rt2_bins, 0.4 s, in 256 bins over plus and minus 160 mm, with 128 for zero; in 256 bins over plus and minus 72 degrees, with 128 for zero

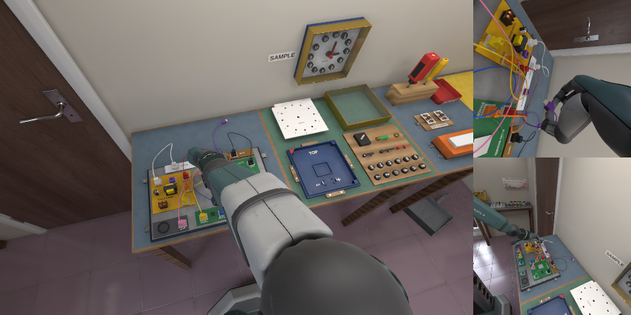R -44 630 130, 41 49 -77, -79 61 -3, 2, tips 18 35 107, 18 59 108, 7 44 63. Base. Head 77 58. Camera -46 239 743, 12 51 -85, 98 -22 0

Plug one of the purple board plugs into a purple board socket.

0 128 128 128 128 128 128 255 128 128 128 128 128 128 128 128 128 227 140 153 128 128
